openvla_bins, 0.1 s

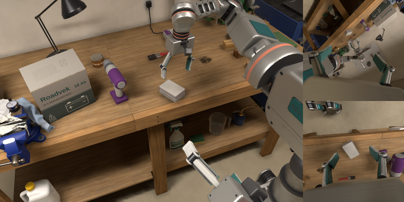R 107 -128 1092, -3 68 73, -89 32 -33, 112. L 141 145 600, -15 -34 93, -75 -57 -33, 144. Camera 886, -7 -71 -70

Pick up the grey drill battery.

128 132 145 132 119 119 198 125 125 130 134 131 105 255
